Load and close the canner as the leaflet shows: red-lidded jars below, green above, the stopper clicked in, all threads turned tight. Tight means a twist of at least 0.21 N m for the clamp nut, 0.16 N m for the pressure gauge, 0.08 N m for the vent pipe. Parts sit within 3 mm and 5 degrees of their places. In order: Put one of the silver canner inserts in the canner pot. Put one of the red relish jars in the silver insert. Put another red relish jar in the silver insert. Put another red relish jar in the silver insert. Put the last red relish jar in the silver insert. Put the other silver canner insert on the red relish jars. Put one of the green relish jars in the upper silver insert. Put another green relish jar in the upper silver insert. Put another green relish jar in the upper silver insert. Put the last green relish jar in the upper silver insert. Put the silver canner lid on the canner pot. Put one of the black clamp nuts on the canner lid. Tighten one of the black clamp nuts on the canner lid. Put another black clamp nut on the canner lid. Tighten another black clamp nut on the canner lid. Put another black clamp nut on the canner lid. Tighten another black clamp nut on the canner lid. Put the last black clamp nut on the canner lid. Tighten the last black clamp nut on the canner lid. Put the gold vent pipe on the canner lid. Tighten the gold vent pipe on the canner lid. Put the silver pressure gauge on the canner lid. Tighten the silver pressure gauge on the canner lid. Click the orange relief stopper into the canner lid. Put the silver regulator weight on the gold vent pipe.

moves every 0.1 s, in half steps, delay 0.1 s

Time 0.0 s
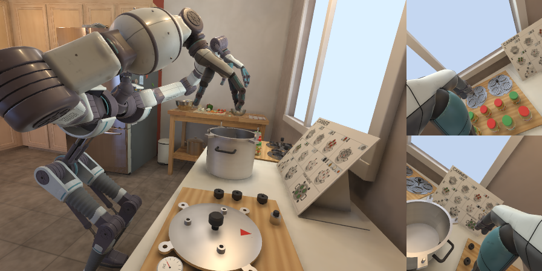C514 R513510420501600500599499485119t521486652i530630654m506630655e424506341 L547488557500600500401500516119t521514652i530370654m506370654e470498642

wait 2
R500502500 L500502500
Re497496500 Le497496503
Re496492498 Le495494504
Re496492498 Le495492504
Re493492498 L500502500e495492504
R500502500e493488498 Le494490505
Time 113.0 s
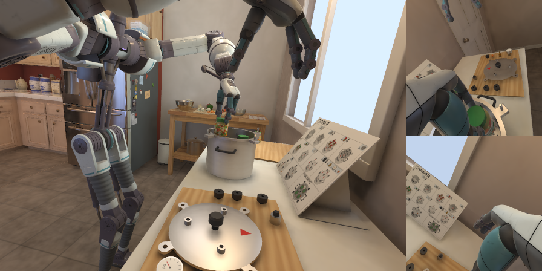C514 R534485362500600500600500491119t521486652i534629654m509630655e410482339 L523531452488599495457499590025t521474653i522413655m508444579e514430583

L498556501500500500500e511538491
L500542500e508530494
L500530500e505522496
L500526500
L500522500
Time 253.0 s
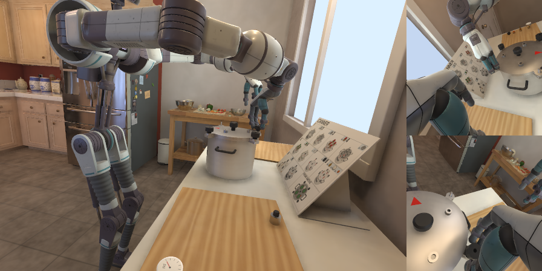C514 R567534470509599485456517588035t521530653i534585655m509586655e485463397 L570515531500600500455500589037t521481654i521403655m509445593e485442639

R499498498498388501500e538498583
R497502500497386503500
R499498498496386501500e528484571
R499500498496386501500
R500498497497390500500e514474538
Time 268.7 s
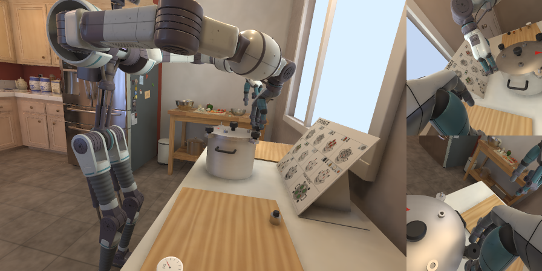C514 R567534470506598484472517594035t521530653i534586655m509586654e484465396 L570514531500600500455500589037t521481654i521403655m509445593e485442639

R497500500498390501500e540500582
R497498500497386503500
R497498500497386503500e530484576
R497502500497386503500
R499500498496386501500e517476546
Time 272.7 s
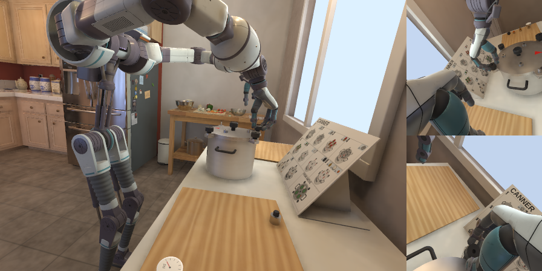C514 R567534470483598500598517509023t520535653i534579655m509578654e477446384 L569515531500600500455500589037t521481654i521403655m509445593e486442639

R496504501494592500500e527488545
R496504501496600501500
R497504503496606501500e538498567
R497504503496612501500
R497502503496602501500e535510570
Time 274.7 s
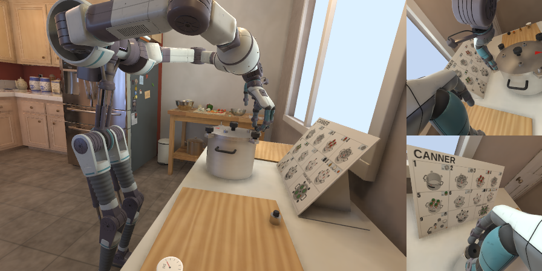C514 R567535470490599514552517416031t520531654i535584655m508582654e485445399 L570515531500600500455500589037t521481654i521403655m509445593e485442639

R501502502503398500500i499502499m501503500e467494439
R501500502503396500500i500499500e465490443
R501498502503400500500i500499500m500498500e469488450
R501498502504408499500m500499500
R498502501504418499500e476514462
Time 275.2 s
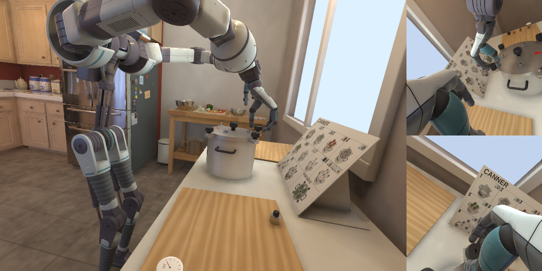C514 R567534471482598500598518490035t521530654i534586655m509586654e478444386 L569515531500600500455500589037t521481654i521403655m509445593e485442639

R500500500504424499500
R501498502504426502500
R498504501504428502500e496532485
R500502500503428500500
R500498500503428500500e502534499
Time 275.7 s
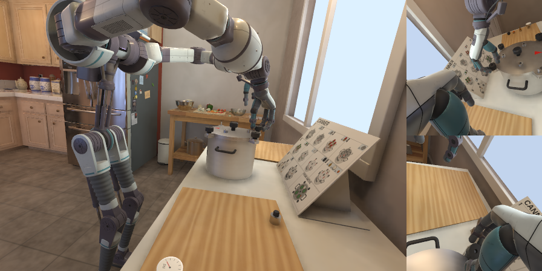C514 R567535470486598489581517557035t521530654i534586654m509586654e475450381 L569515531500600500455500589037t521481654i521403655m509445593e485442639

R500500503503428503500e508530509
R500498503503428503500
R497502503501426502500e518542521
R498500501501422502500
R498498501501416502500e527532545
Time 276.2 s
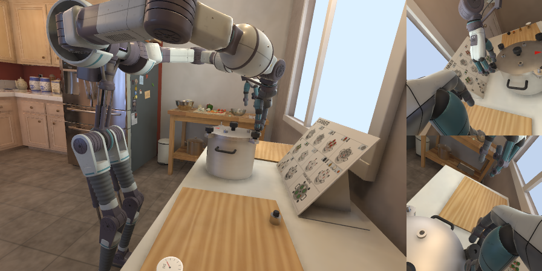C514 R567535470497598483526518595035t521530654i534586654m509586654e479460386 L569515531500600500455500589037t521481654i521403655m509445593e485442639

R497500500500408503500
R497500500500400503500e539518569
R496504501500394503500
R498500501498390501500e540502582
R498496501497388503500
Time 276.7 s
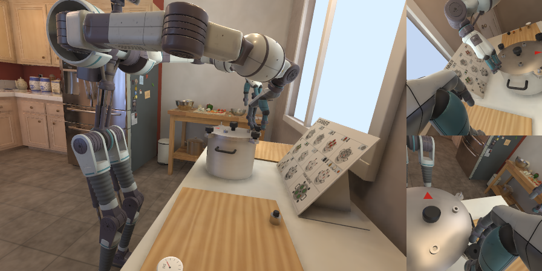C514 R567535470512598488440517578035t521530654i534586654m509586654e488465402 L569515531500600500455500589037t521481654i521403655m509445593e485442639

R497496500497386503500e531486578
R496502498497386503500
R499498498496386501500e517478548
R500498497496398501500
R500498497496426501500e505478519
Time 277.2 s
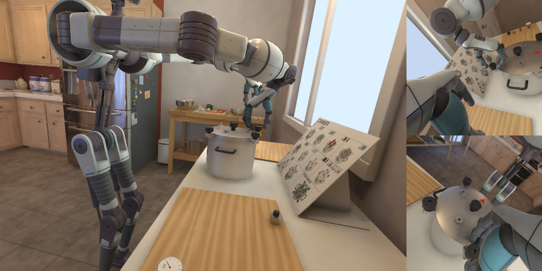C514 R567535471518598504403518485035t521530654i534586654m509586654e493461416 L570515531500600500455500589037t521481654i521403655m509445593e485442639

R499500498497456500500
R499498498497480500500
hold
hold
hold
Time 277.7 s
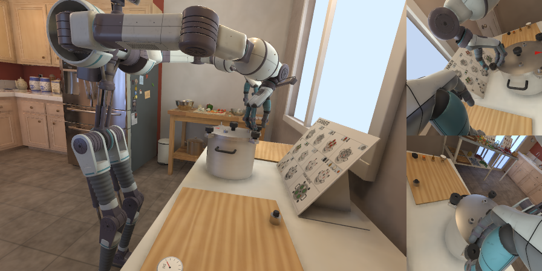C514 R566535470516598508411518457035t521530654i534586654m509586654e494459417 L569515531500600500455500589037t521481654i521403655m509445593e485442639

R500500500500504500500t500504500i500497500m500497500
R500500500500508500500t500506500i500495500m500495500
R500502500500512500500t500506500m500495500
R501502502500514500500t500505500i500495500m500495500
R500500500500520500500t500500499i500501500m500495500
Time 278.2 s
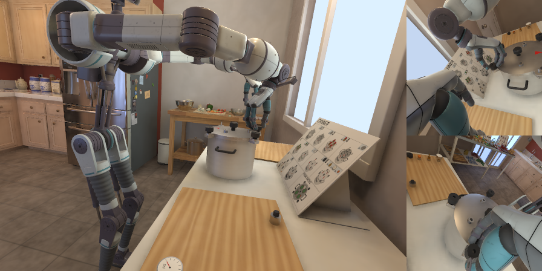C514 R566535470516598506409518463027t521534654i534582655m509581654e494460417 L569515531500600500455500589037t521481654i521403655m509445593e485442639

R500500500500528500500t500502499i500499500m500499500
R500500500500542500500t502514496i499494498m500495497e497506497
R501500502500560500500t503526493i498488497m499491496
R501500502500584500500t505536487i498484495m499485493e492512475
R500500500500604500500t505534488
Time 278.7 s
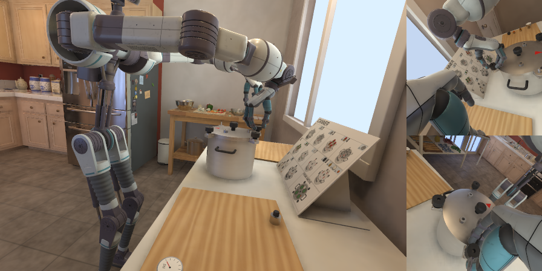C514 R567535471517598499402517503022t520537653i534581654m509579654e493463415 L570515531500600500455500589037t521481654i521403655m509445593e485442639

R500500500500612500500i498483495m499486494e478514440
R500500500500614497500
R500500500500614497500e463502419
R500500500502610499500
R500500500503604497500e460478424
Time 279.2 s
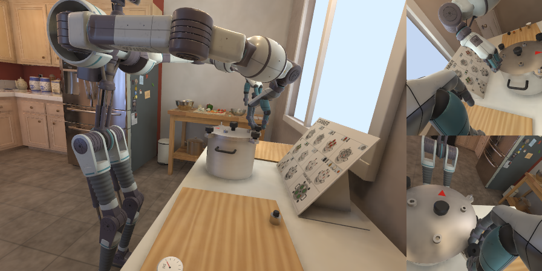C514 R567535470508598483454519587021t519537653i534580654m509578653e486464398 L570515531500600500455500589037t521481654i521403655m509445593e485442639

R500502500503598497500e461462428
R500502500500592497500
R500502500500586497500
R500502500500580497500t507534488e475454464
R497502500500576497500
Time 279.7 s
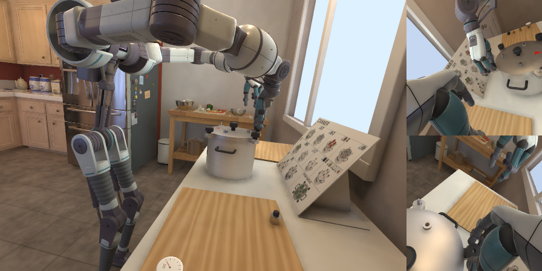C514 R567535470493598483538518591021t519537653i534580654m509578653e478454384 L569515531500600500455500589037t521481654i521403655m509445593e485442639

R498502501499572498500e487442490
R498504501499570498500
R498504501499570498500
R498504501499570498500t508534487
R498504501497568500500e503504503
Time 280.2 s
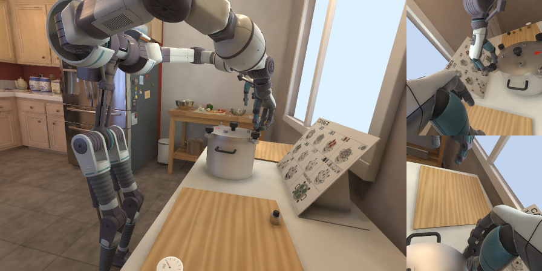C514 R567534470484598492587517547021t519537653i534579654m509578653e476440384 L569515531500600500455500589037t521481654i521403655m509445593e485442639

R498504501497570500500e505552493
R498504501497582500500e509588498
R498504501497594500500e517588514
R498504501496602501500t513534487
R498502501496608501500
